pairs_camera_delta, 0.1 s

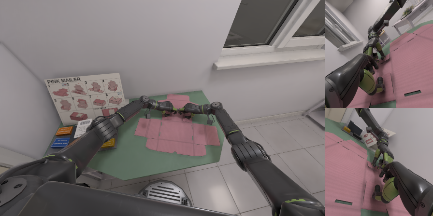R 140 55 758, -44 48 76, -84 -52 -16, 15, tips 18 26 106, 17 68 108, 7 44 74, -10 40 66, -22 39 60. L 70 49 761, 47 56 68, -88 33 34, 14, tips 17 -26 107, 17 -68 108, 6 -43 75, -10 -40 66, -22 -39 59. Base. Head 9 49. Camera 1404, 0 -66 -75

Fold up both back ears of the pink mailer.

R: position x=+5 y=+0 z=-3 rotation rx=-0.6 ry=+0.8 rz=-0.8 grip=+1 thumb thumb_x=+0 thumb_y=-1 thumb_z=+1 index index_x=+0 index_y=+0 index_z=+0 middle middle_x=-1 middle_y=+0 middle_z=+0 ring ring_x=+0 ring_y=+0 ring_z=+0 little little_x=+0 little_y=+0 little_z=+0 | L: position x=-5 y=-4 z=-3 rotation rx=-0.3 ry=-1.1 rz=+1.0 grip=+1 thumb thumb_x=+0 thumb_y=+1 thumb_z=+0 index index_x=+0 index_y=+0 index_z=+0 middle middle_x=+0 middle_y=-1 middle_z=+0 ring ring_x=+0 ring_y=-1 ring_z=+0 little little_x=+0 little_y=+0 little_z=+0 | base forward=+0 left=+0 turn_left=+0.0 | head pan=-0.1 tilt=+0.0
